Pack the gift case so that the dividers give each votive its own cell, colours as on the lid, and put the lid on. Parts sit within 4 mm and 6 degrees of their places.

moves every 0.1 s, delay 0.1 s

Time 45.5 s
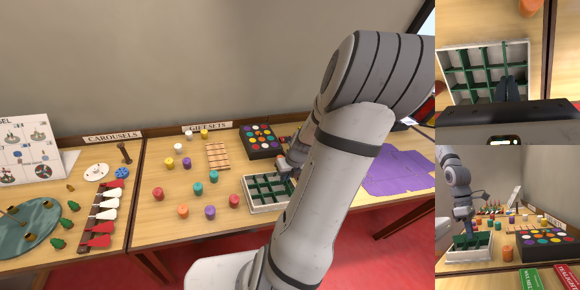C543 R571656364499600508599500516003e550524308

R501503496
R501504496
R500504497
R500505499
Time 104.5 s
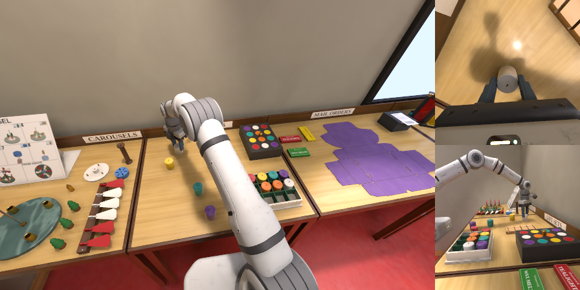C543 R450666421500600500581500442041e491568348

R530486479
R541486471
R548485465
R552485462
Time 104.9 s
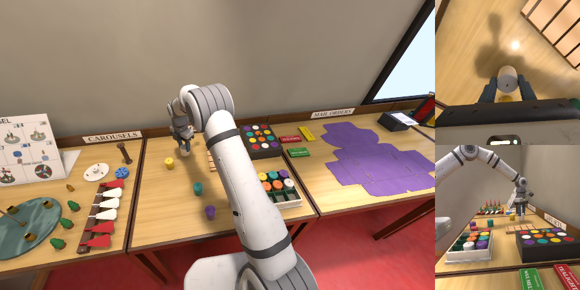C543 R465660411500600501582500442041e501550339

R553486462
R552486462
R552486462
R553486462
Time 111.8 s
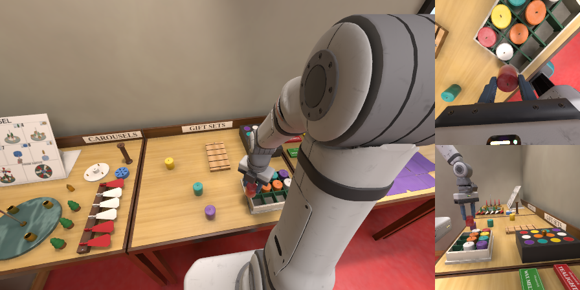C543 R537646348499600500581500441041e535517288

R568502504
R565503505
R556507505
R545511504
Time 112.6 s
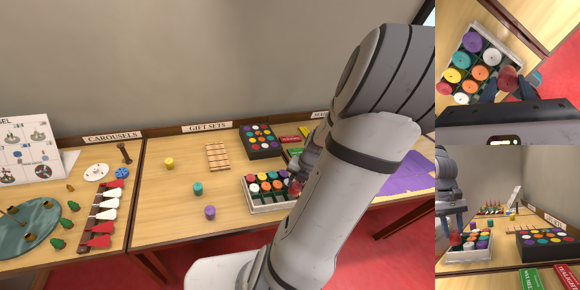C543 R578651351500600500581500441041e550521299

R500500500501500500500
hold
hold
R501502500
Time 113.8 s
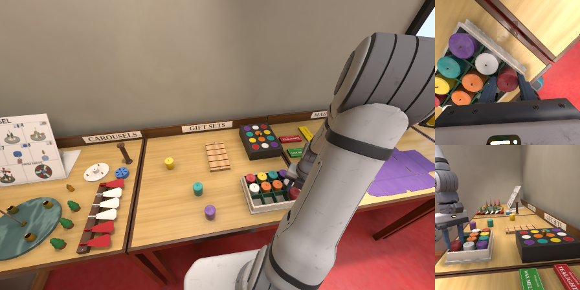C543 R579661351500600500581500442041e555524307

R500502500500500500509
R500501500
hold
hold
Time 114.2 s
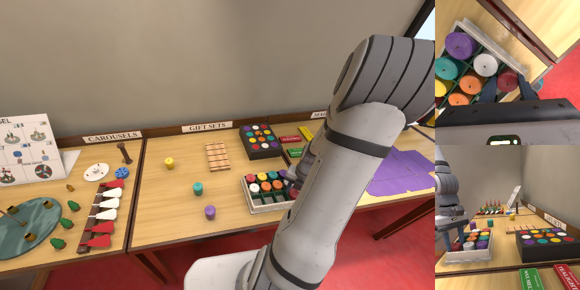C543 R579663351500600500582500442047e556525309

R500499500
R500493500
R499487500
R495484501
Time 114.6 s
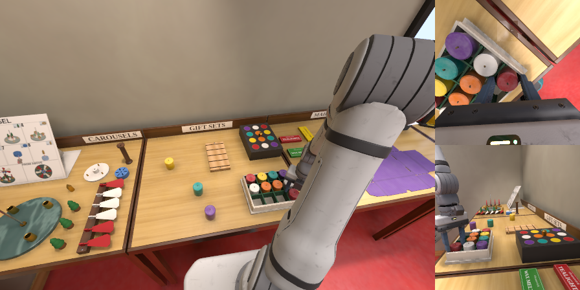C543 R579662351500600500582500442050e555525308

R488485504500500500514
R475489509
R462493513
R449496517
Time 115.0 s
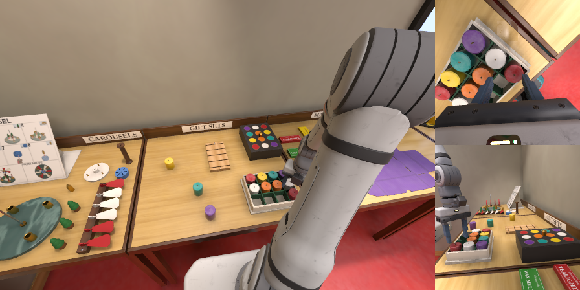C543 R572656354500600500581500442064e548522304

R442498519
R438500520
R437501521
R437501521
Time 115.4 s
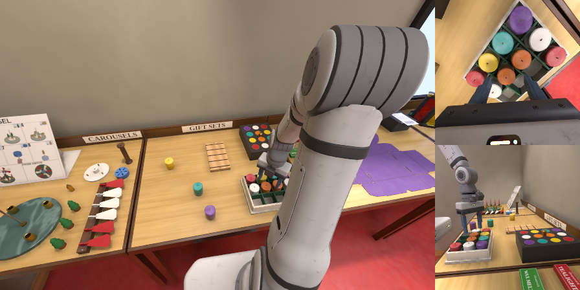C543 R547655362501600500581500442064e538522307

R437500521
R437500521500500500500
R437501521
R437502522
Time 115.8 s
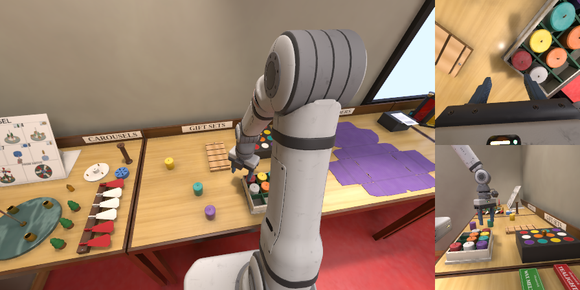C543 R520655371501600500581499442064e526525313

R437502521
R437503521
R437503522
R437503522
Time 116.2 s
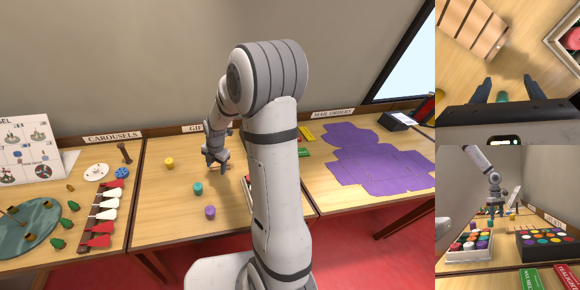C543 R493656379501600500581499442064e514531321

R437503522
R437503521
R438503521
R441503521
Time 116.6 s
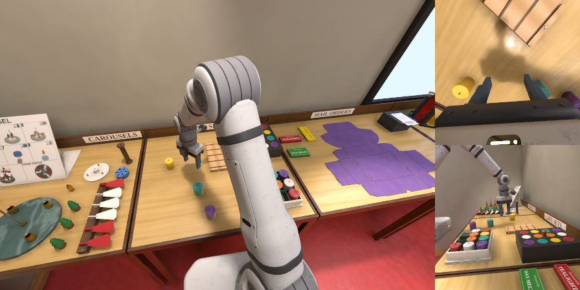C543 R469657387501600500581499442064e503537326

R447503519
R459503514
R472503509
R486501505
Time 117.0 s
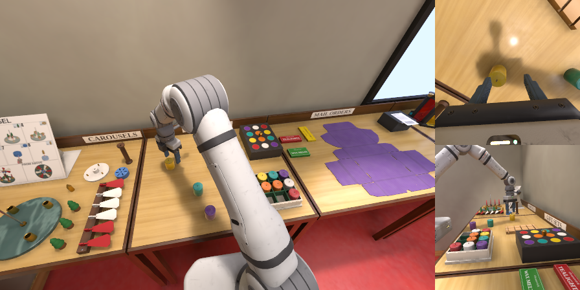C543 R447658394501600500581499442064e492548331

R496500502
R500500500
hold
R500501500
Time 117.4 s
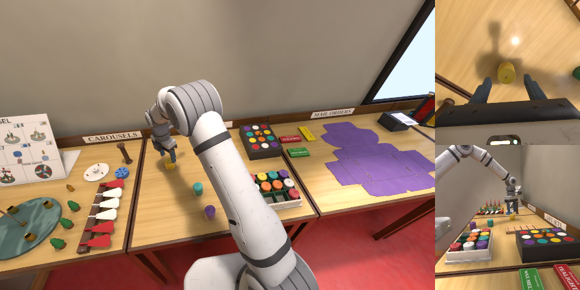C543 R443658396500600500582500442064e489550332

R499506501
R499511501
R499516501
R499516500
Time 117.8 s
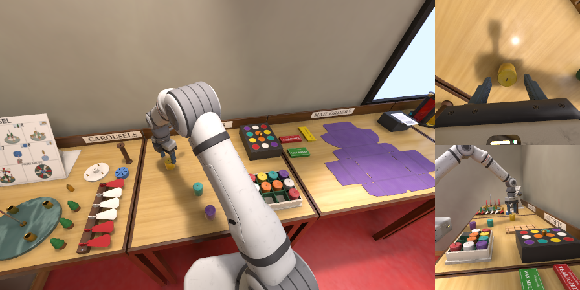C543 R443663396500600500581500442064e488552334

R500512500
R500507500500500500475
hold
hold
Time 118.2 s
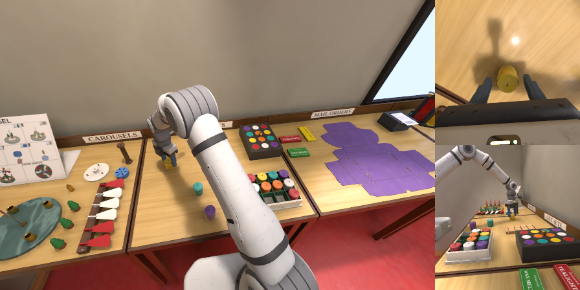C543 R443666396500600500581500442053e487554335

hold
hold
hold
R501499499
R505495498500500500496
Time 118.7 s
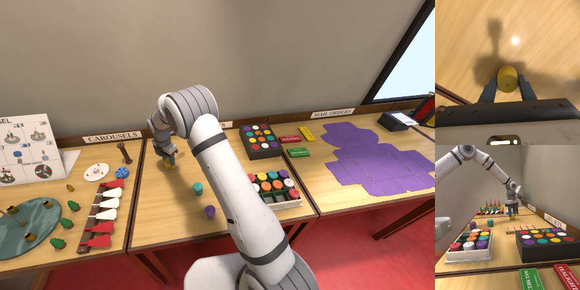C543 R443666396500600500582500442042e488554335

R511491496
R523487491
R535486486
R548485481
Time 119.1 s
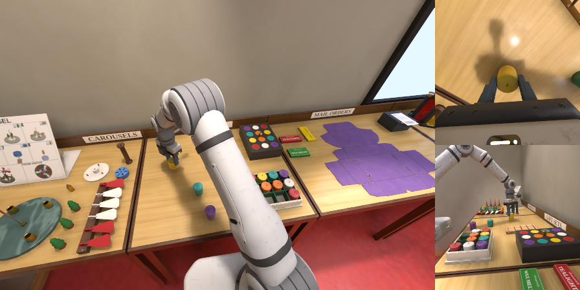C543 R450662393500600500581500442041e491550333

R557486478
R561486476
R562486476
R561486476
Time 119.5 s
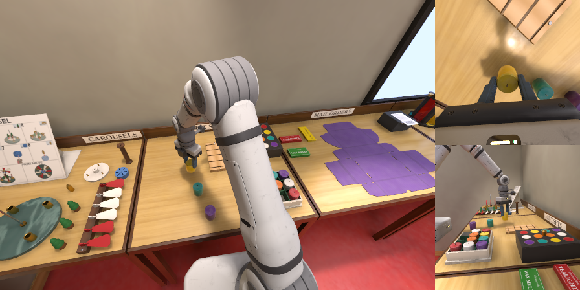C543 R477656383500600500582501442041e508534322

R561486476
R562485476
R562485476
R562486476
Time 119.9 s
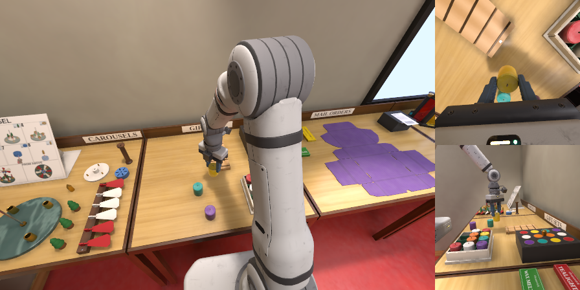C543 R503650373500600500581501442041e522524311

R562488477
R562491477
R562494477
R562497476
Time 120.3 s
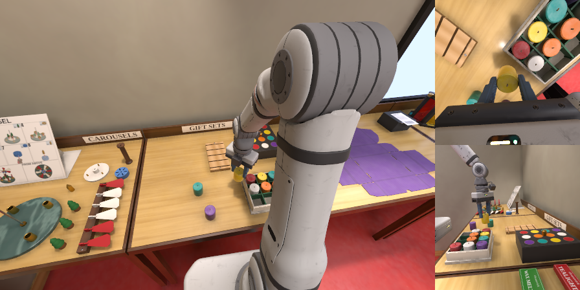C543 R530646363500600500581501442041e533519299

R561499476
R561500478500500500500
R558501479
R549506482
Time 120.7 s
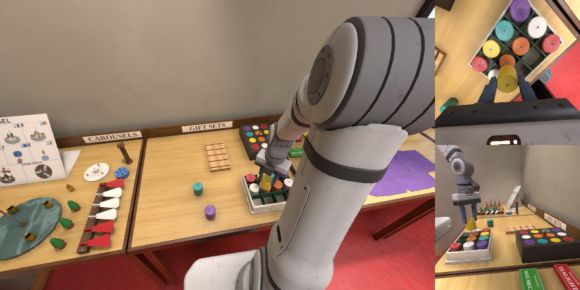C543 R555646353499600501581501442041e540518293

R538510486
R524513492
R512513496
R504509499
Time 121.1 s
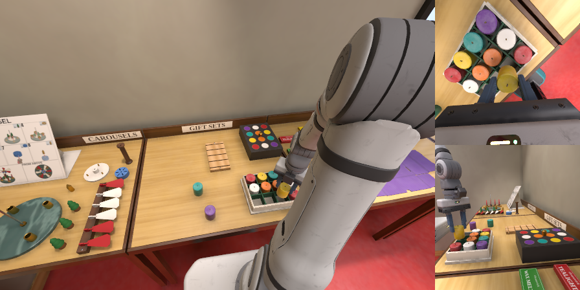C543 R566651349500600500581500442041e544519295

hold
hold
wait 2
R500503501
R500506501
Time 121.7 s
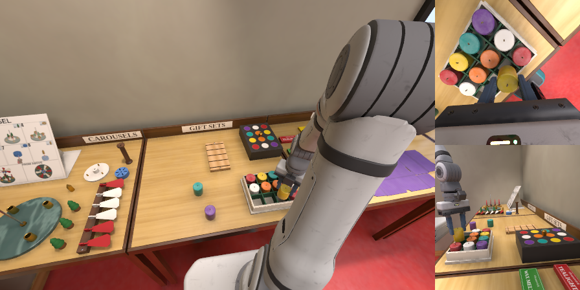C543 R567652349500600500581500442041e545519297

R500511500
R500515499
R500516500
R500515500
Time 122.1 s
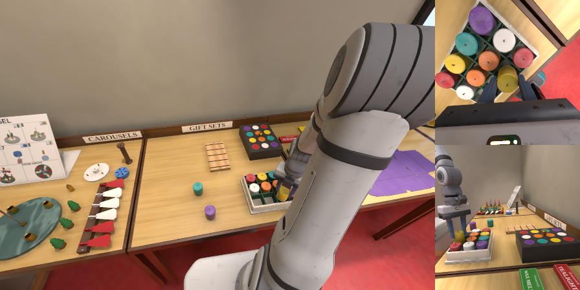C543 R567657349500600500582500442041e547521301

R500512500
R500509500
R500506500
R500503499500500500510
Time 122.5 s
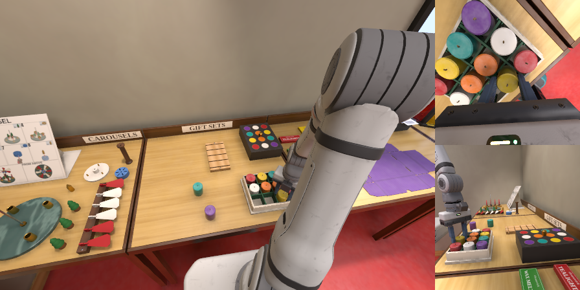C543 R567662349500600500581500442041e549523306

R500501499500500500509
hold
hold
R500498500
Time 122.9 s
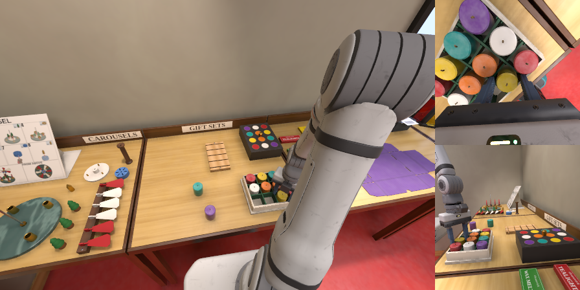C543 R567663349500600500581500442050e550523307

R500492500
R499486501
R495484501
R489485501500500500514
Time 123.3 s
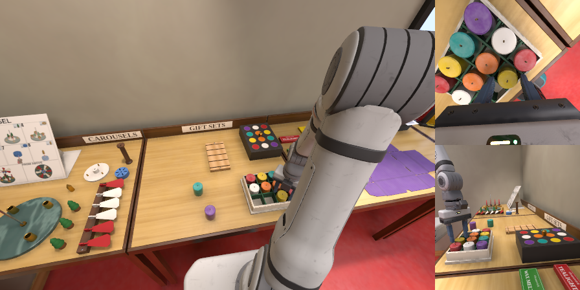C543 R567659349500600500581500442050e548522304

R476489503
R461493505
R447497507
R439499509
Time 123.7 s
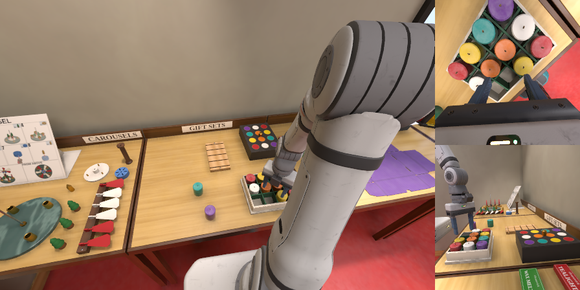C543 R551655351500600500581500442064e540520299

R435500509
R433500509
R432501509
R433502510500500500500
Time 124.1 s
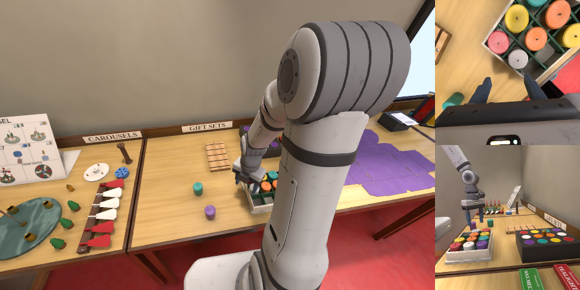C543 R526655354501600500581500442064e532520301

R433503510
R433504510
R437505509
R445505508
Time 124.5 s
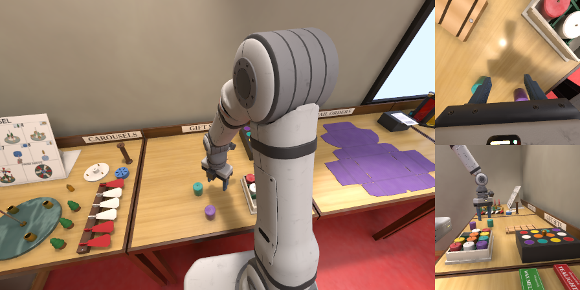C543 R498656358501600500581499442064e520523306

R458505506
R472504504
R486503503
R496501501
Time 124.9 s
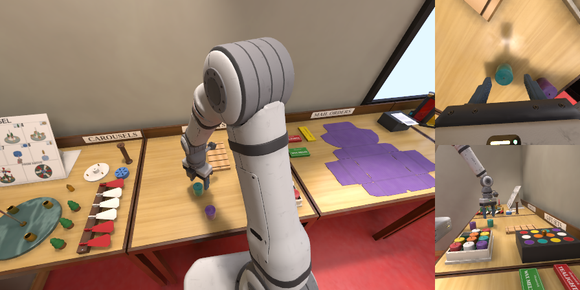C543 R482658360501600500581499442064e511527311

hold
hold
R498500500
R497502500
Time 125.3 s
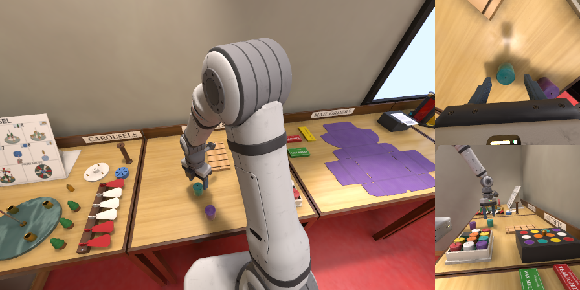C543 R481658360500600500581500442064e511527311

R497506500
R498511500
R499515500
R500516500
